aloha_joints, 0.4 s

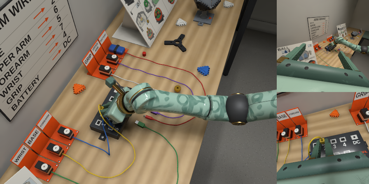R joints 49 3 -25 72 23 -78 46, 705 -141 70, 70 0 -71, 0 -100 0, 14. L joints 14 66 27 126 -89 66 -45, 454 296 404, 65 -72 -24, -76 -63 -18, 110. Torso joints 302. Base. Camera 392 231 826, 25 -52 -82, -92 -39 -4
[0.249, 1.159, 0.467, 2.193, -1.561, 1.145, -0.783, 1.00, 0.848, 0.051, -0.428, 1.250, 0.399, -1.357, 0.809, 0.13, 0.302, 0.000, 0.000, 0.000]

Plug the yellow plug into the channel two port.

[0.249, 1.159, 0.467, 2.193, -1.561, 1.145, -0.784, 1.00, 0.837, 0.058, -0.437, 1.227, 0.382, -1.301, 0.803, 0.00, 0.302, 0.000, 0.000, 0.000]
